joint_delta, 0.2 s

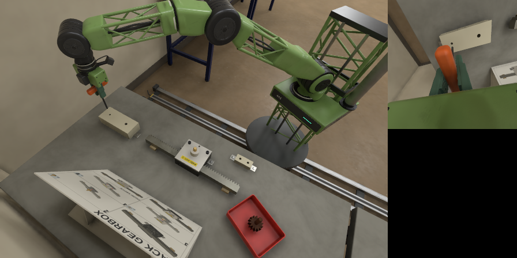R joints 17 56 41 0 83 -41, 1068 -317 163, -1 0 -100, -41 91 1, 17. Torso joints 537. Base. Camera 1104 367 763, -35 -48 -81, -84 55 4

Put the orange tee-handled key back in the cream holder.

R500500510497485492483 B500500500
